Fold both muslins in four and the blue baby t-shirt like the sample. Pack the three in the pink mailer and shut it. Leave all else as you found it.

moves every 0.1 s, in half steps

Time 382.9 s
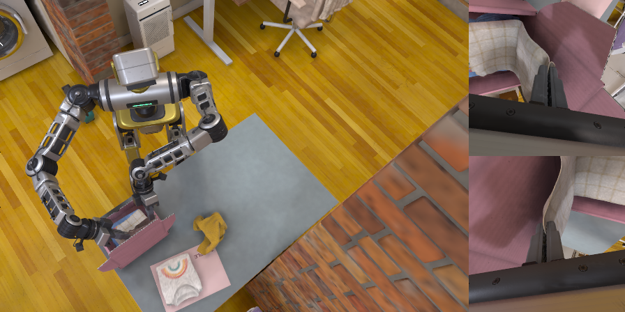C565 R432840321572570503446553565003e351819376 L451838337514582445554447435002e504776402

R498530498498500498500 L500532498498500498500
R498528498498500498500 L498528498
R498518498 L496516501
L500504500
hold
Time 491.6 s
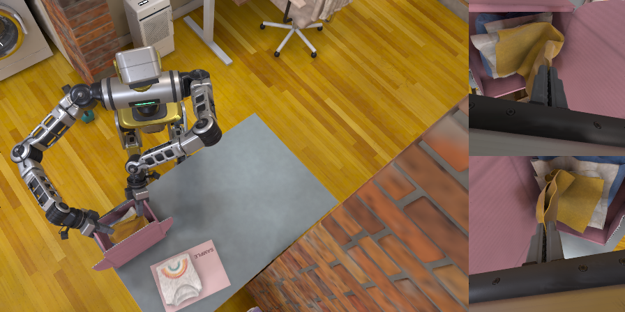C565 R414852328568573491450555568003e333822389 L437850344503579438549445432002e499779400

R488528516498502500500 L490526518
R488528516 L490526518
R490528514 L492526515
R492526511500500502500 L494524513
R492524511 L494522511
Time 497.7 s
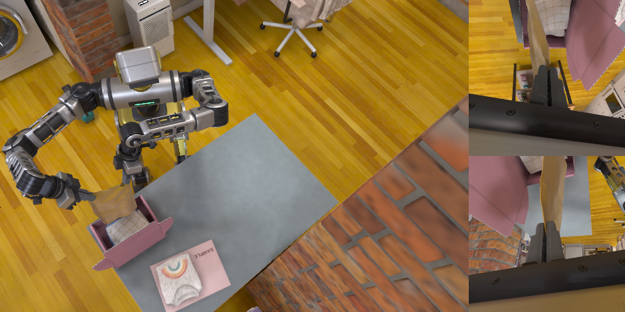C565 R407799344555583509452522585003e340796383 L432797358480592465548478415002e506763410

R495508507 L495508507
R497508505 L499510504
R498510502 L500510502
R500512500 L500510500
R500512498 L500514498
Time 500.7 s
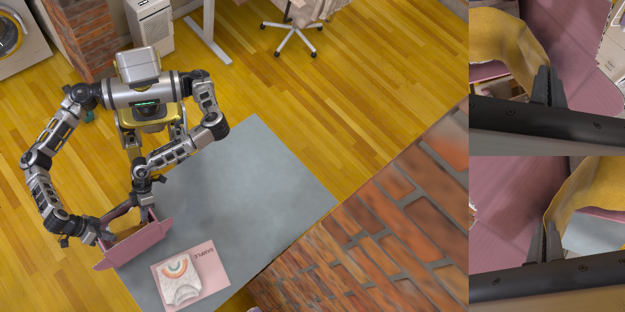C565 R423833317569572492452554569003e347815379 L446832334501579439548446431002e506774403

R506518487495498497500 L506520489495498497500
R504516489495498497500 L505518491495498497500
R503514491495498497500 L501516492495498497500
R503512493495498497500 L501514494495498497500
hold
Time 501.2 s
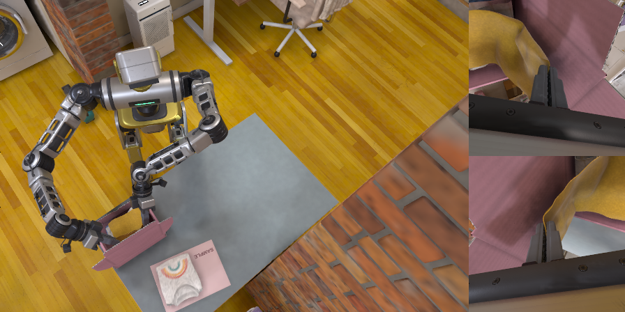C565 R424837315571569491452558566003e348818379 L447837331505576436548442434002e504776402

hold
hold
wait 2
R500506498 L500502500
R502512498498500498500 L502504500
R502516500 L500506500e496496501
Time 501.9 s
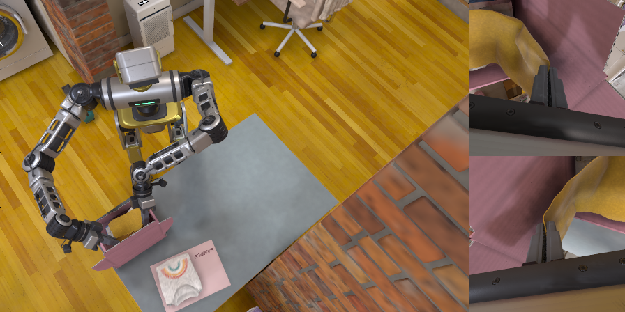C565 R424838314572569491452559565003e348818379 L447837331505576436548442434002e505777402

R500516500498500498500 L500504498
R502514500 L500502500
R502514500498500498500 L500506500
R502516500
R500516500498500498500 L500504498
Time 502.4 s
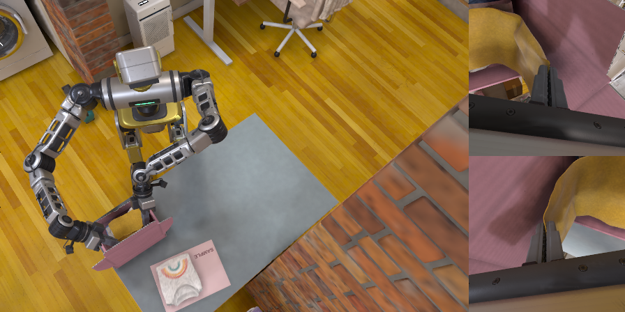C565 R424843314573568490453560565003e347821380 L447838331505576436548442434002e504776402

R502514500 L500504500
R502512500498500498500 L500504500
R502508500 L500502500
hold
L500500500
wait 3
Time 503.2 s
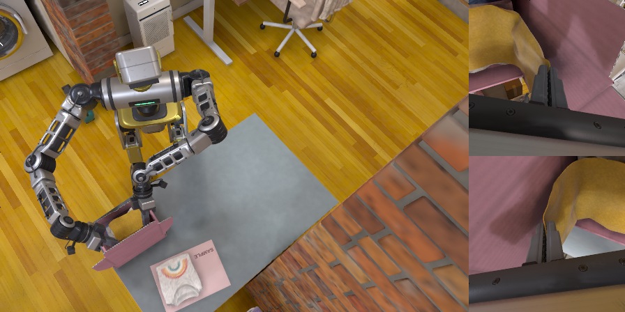C565 R425845314573567489453561564003e347822381 L447839331505576436548442434002e504777402

R491502509500500502500 L493502509
R483504519e475492510 L488506518
R479506523502502502500e470494515 L485508522502500500500
R479506523503502504500 L485510522502500502500
R481510523503500504500 L483512523
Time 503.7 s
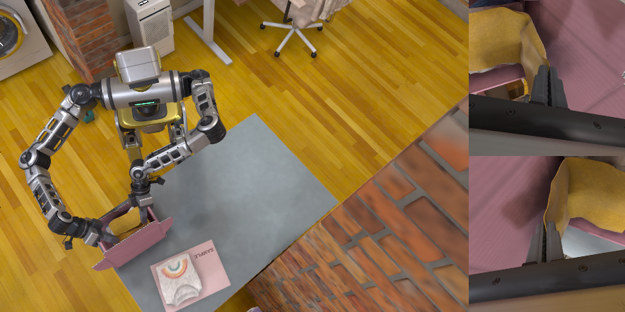C565 R421846319572569489453560565003e341822384 L444841335504577436548443434002e503777402

R481512525 L483514525502500502500
R480514527502500502500 L482516527
R478514528503500504500 L482520527
R478518528503500504500 L482522529
R480522527503502504500 L480526529502500502500e485502496
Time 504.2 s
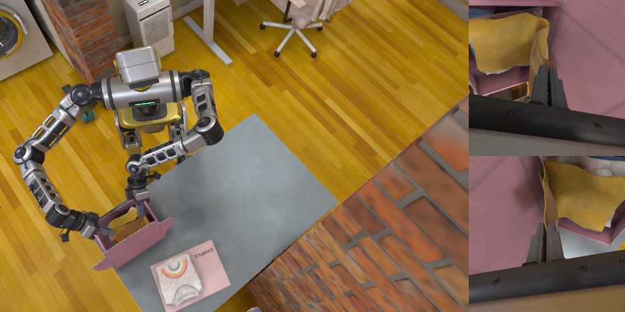C565 R415850326570571491451557566003e334823389 L439845343503578437549444433002e501778401

R482524527503502504500 L482526527
R481526525 L484528527
R483526523503500504500 L485530524502500500500
R485526520 L487530520
R487528520501500504500 L489530520502500502500
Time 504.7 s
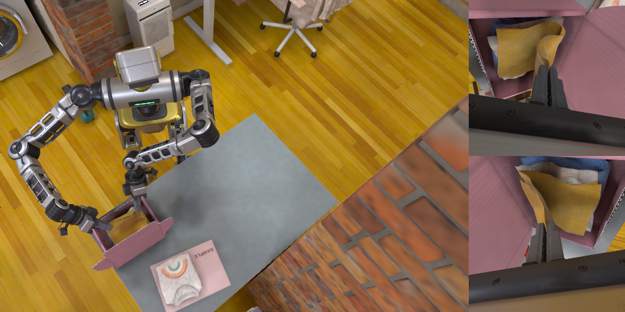C565 R411857333568573491450554568003e329824394 L434853349503579438549445432002e497780399

R488530518501502504500 L489532520
R488528516503502504500 L490532516
R490526514503500504500 L492528513502500500500
R493524509503500504500 L494524511
R495520507503502504500 L495522509
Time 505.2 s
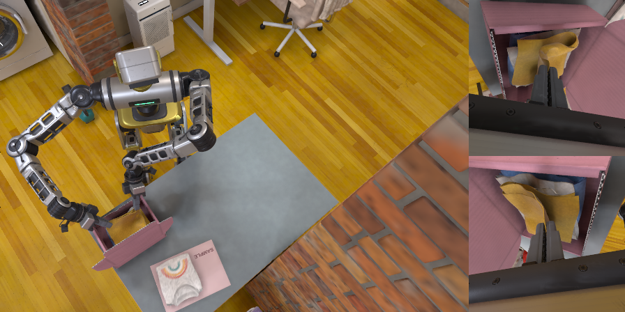C565 R408865337565575492449551569003e326825397 L432861353502580440550447431002e494785397

R495518507503502504500 L497522507500500502500e491508497
R495518507501500504500 L499520506
R497518505501500504500 L499518504
R498514502 L498516502
R500508500502500502500
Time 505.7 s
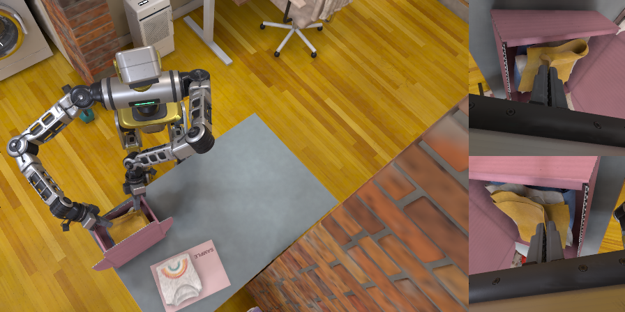C565 R407869338563577493448549570003e326825398 L431866355501580440550447431002e493787397

L500502502
hold
hold
R498502500 L500504500
R496506501498500498500 L498508502498498498500
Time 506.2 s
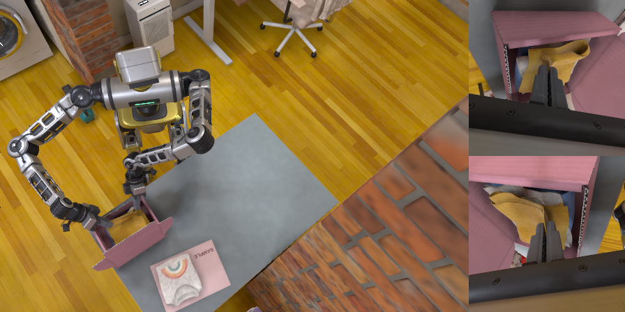C565 R407870338563578493448548571003e327826398 L431867355501580440550447431002e493788397

R496508503 L497510505497498496500
R496508503500500498500 L497510505497500496500
R496508503499500496500 L499510504495500497500
R498508500 L499508504495500497500
R498504500 L498506502
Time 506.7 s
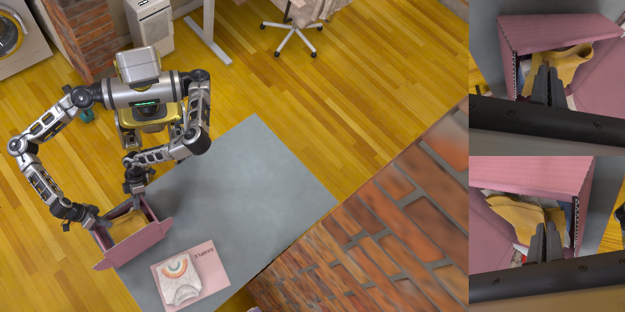C565 R407872339565576493449550570003e325826399 L430870356503578437549444433002e490789396

hold
L502500500
R500500500498498500500
hold
R500500500500500500500
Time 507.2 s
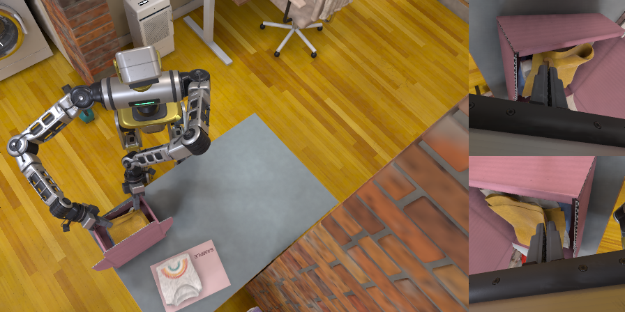C565 R407872339565576492449551569003e325827399 L430870356504578437549444433002e489789396

R500500500500500500510 L500500500500500500510
R498500500500500500506 L500500500500500500506
hold
R500500500
R502500500500500500506 L500500500500500500507
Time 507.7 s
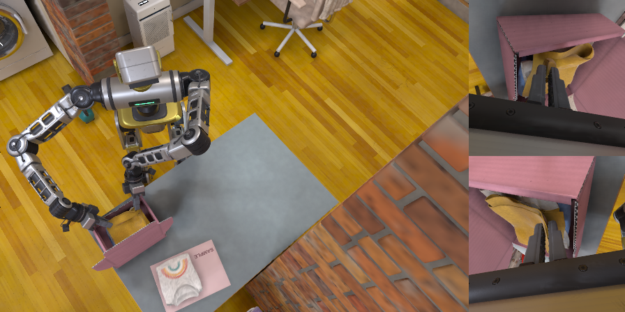C565 R406872339565576492449551569007e325827399 L430870356504578437549444433006e490789396

hold
hold
hold
hold
R498498500 L500496502
R494494501 L499494506
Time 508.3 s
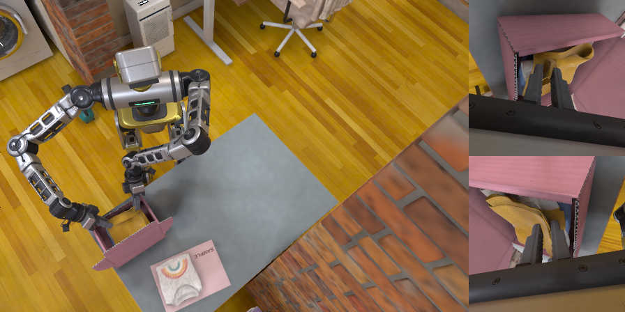C565 R406872339565576492449551569013e325826399 L430869356503578437549444433013e490789396

R490488501 L499490510
R486486502 L498488512
R484484502 L498484514
R482480503 L496482517
R478474503 L497478521
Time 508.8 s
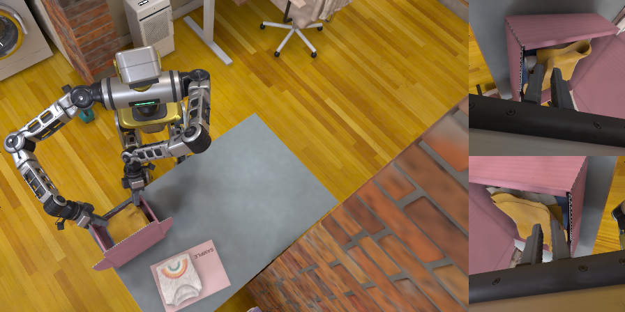C565 R402867340565576492449551569013e323824401 L430865360503578437549444433013e490787397

R474470504 L497472523
R468466505 L496466529e499470508
R466462505 L498466529
R479476505 L499478518
R494492501
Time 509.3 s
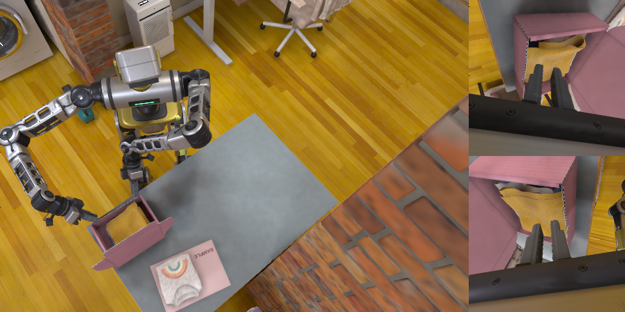C565 R395860341565576492449551569013e319820405 L429858366503577437549444433013e490781398

hold
hold
R491486469491504495503 L519470495501502510500
R484470436480506491497 L541438488505504519503
R487464425476506489500e508498487 L550426480506506525500
